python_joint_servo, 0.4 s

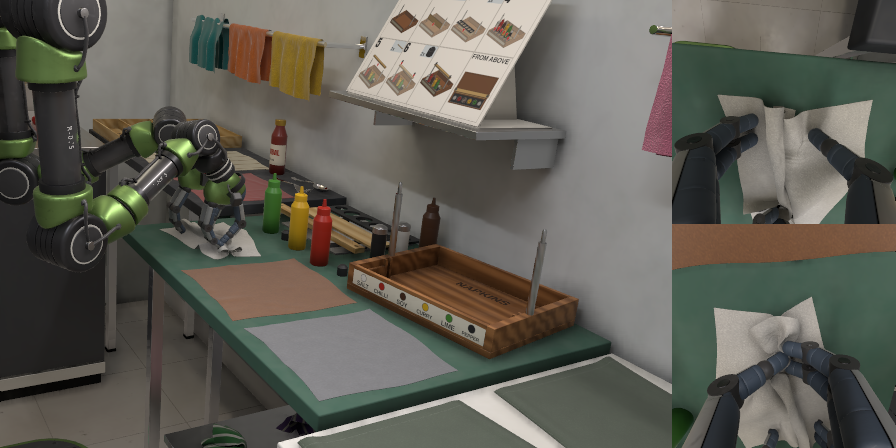R joints -27 -2 123 -17 -84 -157, 452 -71 21, -1 0 -100, -100 1 1, 0, tips 0 -4 141, 12 7 144, -12 7 144. L joints -27 -3 122 -17 -84 -157, 448 67 17, -1 0 -100, 100 0 -1, 54, tips 0 35 145, 12 -36 146, -12 -36 146. Torso joints 559. Base. Camera -183 -1454 532, 53 80 -28, 84 -53 10
right.servo_j([-0.463, -0.037, 2.139, -0.298, -1.475, -2.732])
right.gripper.move(0.000)
right.move_thumb(0.000, -0.004, 0.141)
right.move_index(0.012, 0.007, 0.144)
right.move_middle(-0.012, 0.007, 0.144)
left.servo_j([-0.474, -0.047, 2.137, -0.297, -1.463, -2.733])
left.gripper.move(0.054)
left.move_thumb(0.000, 0.035, 0.145)
left.move_index(0.012, -0.036, 0.146)
left.move_middle(-0.012, -0.036, 0.146)
torso.move(0.559)
base.move(0.000, 0.000, 0.000)

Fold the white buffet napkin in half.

right.servo_j([-0.463, -0.037, 2.137, -0.297, -1.474, -2.733])
right.gripper.move(0.012)
right.move_thumb(0.000, -0.016, 0.146)
right.move_index(0.012, 0.014, 0.147)
right.move_middle(-0.012, 0.014, 0.147)
left.servo_j([-0.474, -0.046, 2.131, -0.296, -1.462, -2.732])
left.gripper.move(0.064)
left.move_thumb(0.000, 0.043, 0.145)
left.move_index(0.012, -0.038, 0.146)
left.move_middle(-0.012, -0.038, 0.146)
